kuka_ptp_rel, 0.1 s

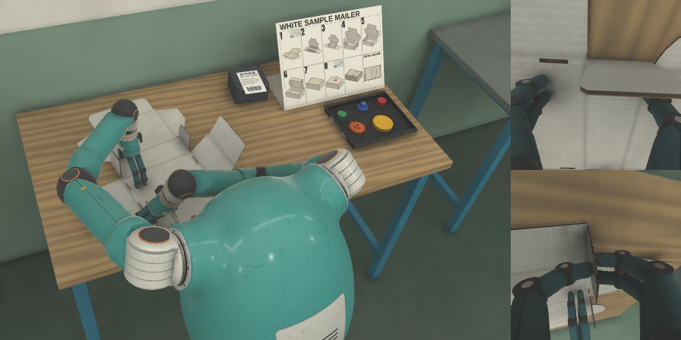R joints 59 7 -56 116 -157 110 172, 351 108 846, 36 21 -91, -8 98 20, 0, tips 0 -11 129, 12 5 130, -12 5 130. L joints 86 30 -63 65 -106 88 51, 572 71 818, 0 0 -100, 100 1 0, 115, tips 0 67 145, 12 -65 146, -12 -65 146. Torso joints 450. Base. Camera -516 472 2123, 52 -42 -75, -54 -83 10

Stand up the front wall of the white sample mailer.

R: PTP_REL {A1 0.64, A2 -0.44, A3 1.25, A4 -1.14, A5 1.40, A6 0.53, A7 -0.58}
L: GRIP(117.1)
